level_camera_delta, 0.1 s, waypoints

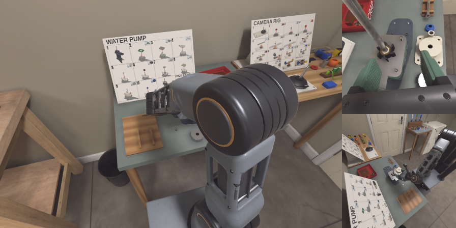R 96 467 452, 75 50 43, 50 0 -87, 71. Base. Head -14 49. Camera 590, 0 75 66, 100 0 0

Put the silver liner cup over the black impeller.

R481540437500511500501 B500500500 E501499
